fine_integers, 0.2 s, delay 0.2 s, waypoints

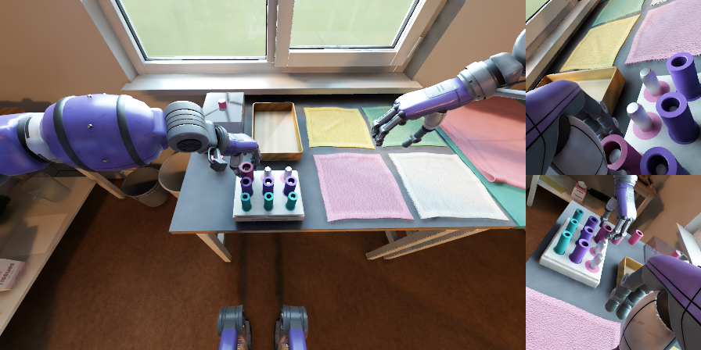R 486 -311 199, 0 0 -100, 20 98 0, 46, tips 15 17 125, 23 77 126, 6 77 125, -10 40 66. L 486 45 89, -2 -2 -100, -69 72 1, 31, tips 16 -23 124, 23 -69 126, 6 -68 125, -10 -43 56. Base. Head 0 55. Camera 182 0 493, 57 0 -82, 0 -100 0
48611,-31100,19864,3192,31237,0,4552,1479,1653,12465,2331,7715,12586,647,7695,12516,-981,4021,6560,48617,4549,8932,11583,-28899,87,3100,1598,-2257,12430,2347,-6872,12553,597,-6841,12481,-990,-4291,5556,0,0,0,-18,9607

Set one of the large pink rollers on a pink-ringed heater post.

48552,-31035,19888,3232,31238,8,4516,1484,1644,12466,2329,7719,12584,641,7627,12509,-986,4060,6511,48558,4558,8931,11577,-28892,77,3607,1580,-1945,12439,2350,-7122,12571,594,-7025,12510,-987,-4236,5571,-14,22,1,-46,9601
